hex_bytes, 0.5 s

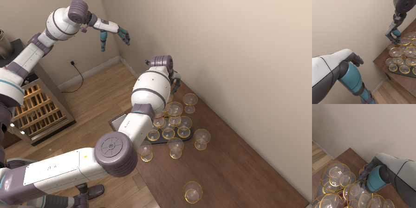R -20 882 708, -20 96 -20, 70 28 65, 0, tips 22 46 153, 36 60 154, 6 65 155. L -306 718 926, 0 100 0, -96 0 -29, 119, tips 21 13 152, 30 -130 154, 6 -130 154. Camera 1123, -9 81 58, 99 11 0

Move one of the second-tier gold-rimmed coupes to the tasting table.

73C62E2CB801823822FFF80780E7F9800800800800800800800800800800800800000800800800800800800800800800
